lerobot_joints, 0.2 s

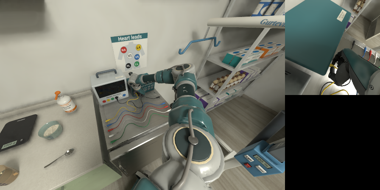R joints 82 73 -106 83 -111 70 -40, 498 -513 886, 33 21 -92, -42 -84 -34, 0, tips 17 35 106, 19 55 108, 7 45 63, -10 43 56, -22 42 51. Torso joints 751. Base. Head -53 44. Camera 99 -70 1476, 43 -57 -70, -80 -60 0
{"j1.pos": 81.7, "j2.pos": 73.4, "j3.pos": -106.0, "j4.pos": 83.2, "j5.pos": -110.6, "j6.pos": 70.2, "j7.pos": -39.7, "grip.pos": 0, "thumb_x.pos": 16.6, "thumb_y.pos": 35.3, "thumb_z.pos": 105.7, "index_x.pos": 18.8, "index_y.pos": 54.8, "index_z.pos": 107.9, "middle_x.pos": 6.6, "middle_y.pos": 44.5, "middle_z.pos": 62.9, "ring_x.pos": -9.9, "ring_y.pos": 43.3, "ring_z.pos": 55.6, "little_x.pos": -21.9, "little_y.pos": 42.0, "little_z.pos": 50.9, "t1.pos": 751.2, "forward.pos": 0.0, "left.pos": 0.0, "turn_left.pos": 0.0, "pan.pos": -53.0, "tilt.pos": 44.2}

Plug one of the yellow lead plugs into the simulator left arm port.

{"j1.pos": 81.8, "j2.pos": 73.5, "j3.pos": -105.8, "j4.pos": 83.3, "j5.pos": -110.8, "j6.pos": 70.2, "j7.pos": -39.7, "grip.pos": 0, "thumb_x.pos": 17.6, "thumb_y.pos": 39.3, "thumb_z.pos": 103.7, "index_x.pos": 19.8, "index_y.pos": 49.8, "index_z.pos": 104.9, "middle_x.pos": 6.6, "middle_y.pos": 44.6, "middle_z.pos": 62.8, "ring_x.pos": -10.1, "ring_y.pos": 43.6, "ring_z.pos": 55.4, "little_x.pos": -21.6, "little_y.pos": 42.0, "little_z.pos": 50.9, "t1.pos": 751.2, "forward.pos": 0.0, "left.pos": 0.0, "turn_left.pos": 0.0, "pan.pos": -52.9, "tilt.pos": 44.2}
